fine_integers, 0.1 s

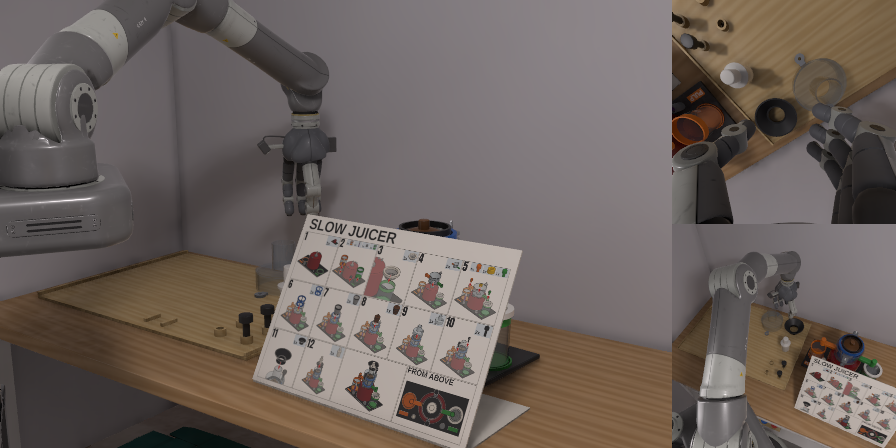R 572 471 205, -1 0 -100, 9 100 0, 74, tips 0 -51 176, 30 45 178, 0 46 178, -30 46 178. Base. Camera 63 -1300 595, 30 93 -22, 95 -31 -2
57208,47082,20542,-1492,-31330,64,7371,0,-5129,17602,3034,4540,17810,0,4572,17822,-3034,4562,17813,0,0,0

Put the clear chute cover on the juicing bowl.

55493,52365,18664,-1449,-31355,-44,7395,0,-5002,17601,3034,4743,17808,0,4724,17820,-3034,4713,17811,-4,1,1
